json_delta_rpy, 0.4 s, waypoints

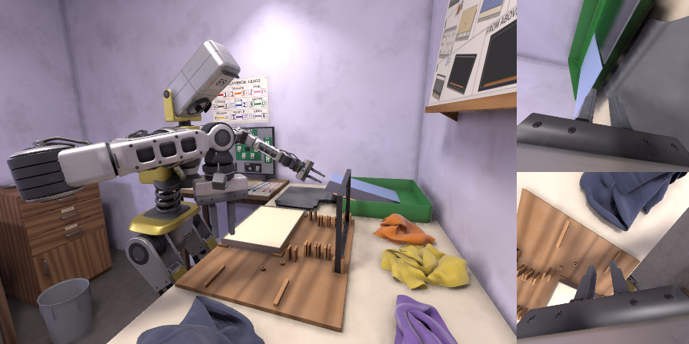R 317 -321 164, 0 0 -100, -78 -62 0, 26. L 492 515 95, 86 14 -48, -45 -20 -87, 24. Base. Camera 551 -804 401, -28 94 -20, 96 28 -4

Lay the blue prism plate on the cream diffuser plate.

{"left": {"position": {"x": 24.6, "y": 42.4, "z": 6.6}, "rotation": {"roll": 12.2, "pitch": -11.5, "yaw": -8.3}}}
